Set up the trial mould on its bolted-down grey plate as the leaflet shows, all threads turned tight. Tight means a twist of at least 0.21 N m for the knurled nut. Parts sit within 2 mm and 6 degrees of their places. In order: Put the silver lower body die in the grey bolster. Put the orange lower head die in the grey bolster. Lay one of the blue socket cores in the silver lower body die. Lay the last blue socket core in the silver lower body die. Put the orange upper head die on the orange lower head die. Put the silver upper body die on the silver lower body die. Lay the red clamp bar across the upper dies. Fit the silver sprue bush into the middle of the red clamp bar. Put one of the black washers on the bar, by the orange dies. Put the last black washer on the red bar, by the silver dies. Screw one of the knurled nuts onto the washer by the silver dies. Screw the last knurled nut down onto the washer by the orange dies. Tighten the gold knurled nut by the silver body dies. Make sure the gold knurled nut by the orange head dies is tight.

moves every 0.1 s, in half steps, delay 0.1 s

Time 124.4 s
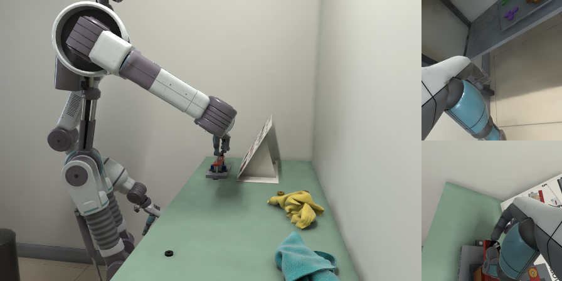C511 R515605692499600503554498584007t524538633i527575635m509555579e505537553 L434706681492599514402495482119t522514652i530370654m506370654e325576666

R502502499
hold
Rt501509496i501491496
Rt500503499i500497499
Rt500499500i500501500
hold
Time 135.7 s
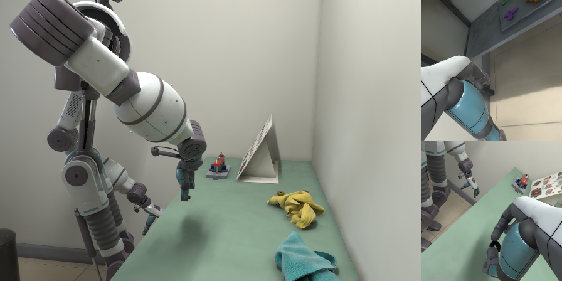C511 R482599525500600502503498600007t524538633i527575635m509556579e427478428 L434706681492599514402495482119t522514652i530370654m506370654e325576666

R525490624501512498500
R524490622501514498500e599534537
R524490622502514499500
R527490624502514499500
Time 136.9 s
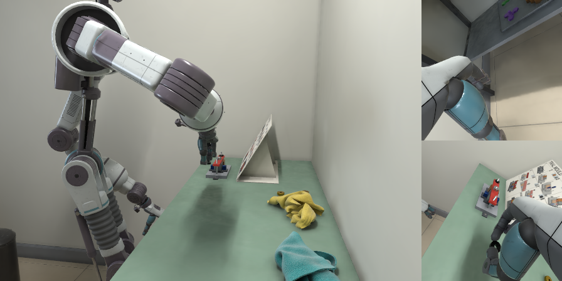C511 R498591605500600502533498594007t524538633i527575635m509556579e487510468 L434706681492599514402495482119t522514652i530370654m506370654e325576666

R527490624501512498500
R527492624499514498500e555542619
R524492622500514500500e549534623
R524494620499514498500e538532620
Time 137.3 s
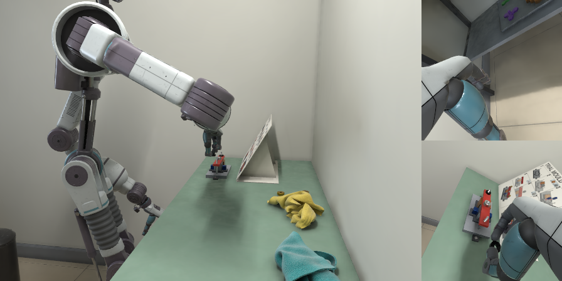C511 R504589632501600502542498591007t524538633i527575635m509556579e500521493 L434706681492599514402495482119t522514652i530370654m506370654e325576666

R520516601499514498500e520540602
R516538575501512498500e505544578
R508548539501508498500
R503540510
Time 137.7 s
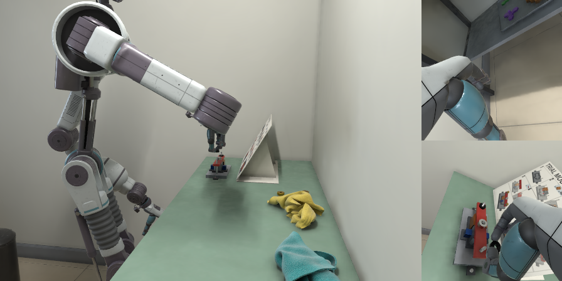C511 R508592654501600502551498586007t524538633i527575635m509556579e506528515 L434706681492599514402494482119t522514652i530370654m506370654e325576666

R501524498
hold
hold
R500502500
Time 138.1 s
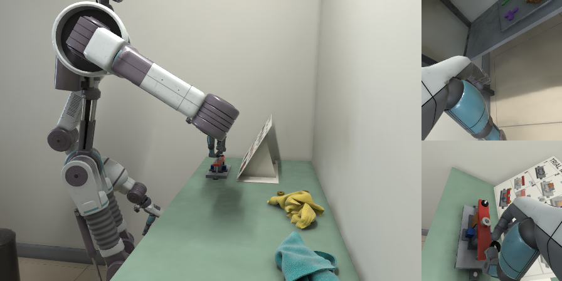C511 R509598656502600503552497585007t524538633i527575635m509556579e504532517 L434706681492599514402495482119t522514652i530370654m506370654e325576666

hold
hold
R500506500
R497512503498502501500
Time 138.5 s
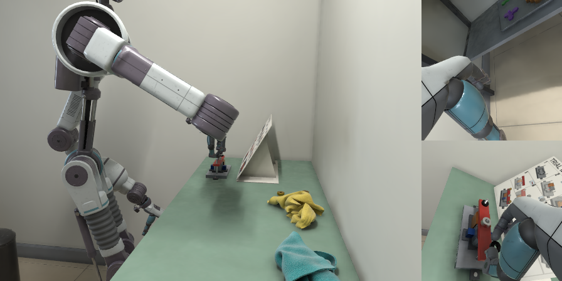C511 R509598656502600503552497585007t524538633i527575635m509556579e504532517 L434706681492599514402495482119t522514652i530370654m506370654e325576666

R497512503
R500508500
R499508498
R499510498
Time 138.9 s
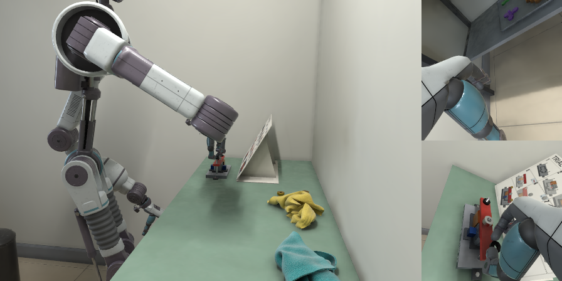C511 R508600656502600502553498585007t524538633i527575635m509556579e503534518 L434706681492599514402495482119t522514652i530370654m506370654e325576666

hold
hold
hold
hold
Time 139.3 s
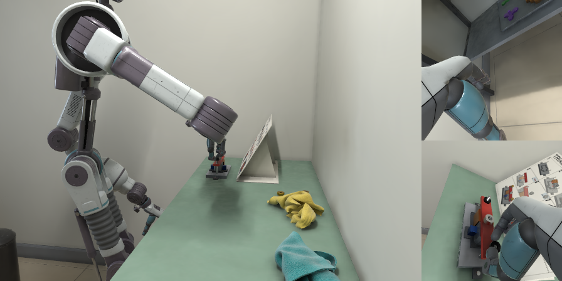C511 R508601656502600502553498585007t524538633i527575634m509556579e503534518 L434706681492599514402495482119t522514652i530370654m506370654e325576666

R498504501
R499508502
R501512502
R500514500
R500518500
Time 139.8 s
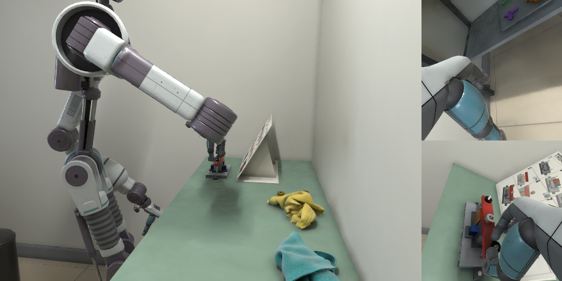C511 R508603656501600502553498585007t524538633i527575634m509556579e503535518 L434706681492599514402495482119t522514652i530370654m506370654e325576666

R500516500
R500510500
hold
hold
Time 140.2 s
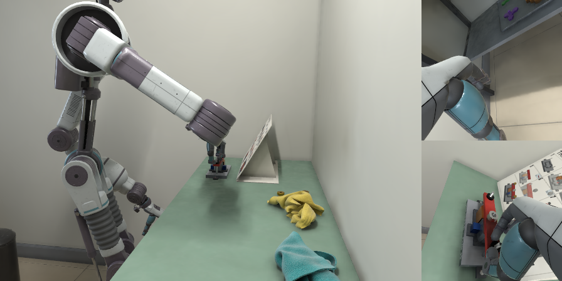C511 R508606656502600502553498585007t524538633i527575634m509556579e502537518 L434706681492599514402495482119t522514652i530370654m506370654e325576666

Rt501509497i502491496
R500504500t500503499i500497499
Rt500499500i500501500
R500502500
R500490500t500499500i500502500e506488500
R500474500t500498500
